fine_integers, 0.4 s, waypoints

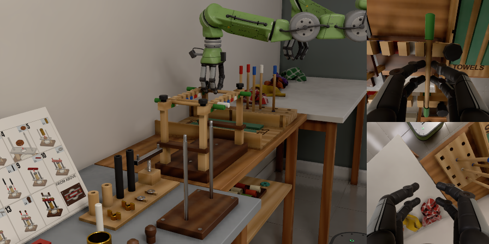R 503 -348 1037, 1 3 -100, 56 83 4, 33, tips 18 -25 146, 18 25 147, -18 24 146, -18 -25 147. L 598 372 999, 1 0 -100, 1 -100 0, 8, tips 18 12 146, 18 -11 147, -18 -12 147, -18 12 147. Base. Camera -85 1771 1301, 48 -84 -26, -87 -49 -2
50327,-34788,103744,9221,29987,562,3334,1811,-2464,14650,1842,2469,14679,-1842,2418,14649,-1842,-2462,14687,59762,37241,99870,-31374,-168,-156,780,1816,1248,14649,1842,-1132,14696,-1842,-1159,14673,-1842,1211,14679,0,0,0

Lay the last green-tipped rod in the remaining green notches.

50334,-34776,103753,9221,29983,559,3288,1813,-2516,14649,1842,2491,14658,-1842,2339,14705,-1842,-2408,14661,59739,37246,99734,-31379,-170,-147,1450,1817,1656,14651,1842,-1399,14709,-1842,-1428,14688,-1842,1638,14701,-13,2,0
